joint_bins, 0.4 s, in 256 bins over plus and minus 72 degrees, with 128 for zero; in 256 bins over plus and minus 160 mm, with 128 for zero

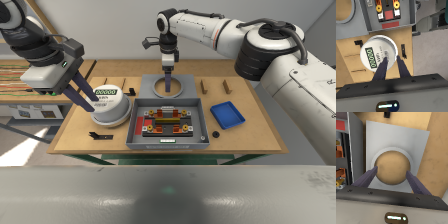R joints 92 -6 -102 37 102 -84 -47, 590 0 64, 0 1 -100, 100 0 0, 105. L joints 108 63 -95 122 102 -95 -32, 374 264 164, 1 0 -100, -100 1 -1, 34. Torso joints 339. Base. Head 0 57. Camera 140 0 474, 54 0 -84, 0 -100 0

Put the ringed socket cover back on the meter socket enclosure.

127 128 128 128 127 129 128 209 128 128 128 128 128 128 128 67 128 128 128 128 128 128
